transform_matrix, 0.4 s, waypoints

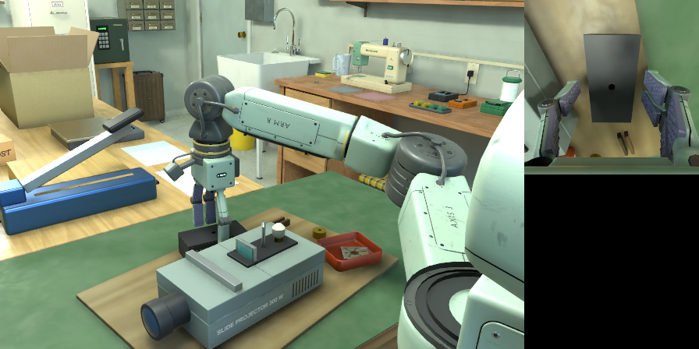R 748 -204 60, 0 0 -100, 93 -35 0, 80. Base. Camera 173 327 471, 61 -71 -36, -75 -66 2
matrix: 0.355 0.935 -0.001 0.748 0.935 -0.355 0.001 -0.204 0.000 -0.001 -1.000 0.060; gripper: 0.080
base: 0.000 0.000 0.000

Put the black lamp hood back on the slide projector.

matrix: 0.356 0.934 0.000 0.748 0.934 -0.356 0.001 -0.204 0.001 0.000 -1.000 0.044
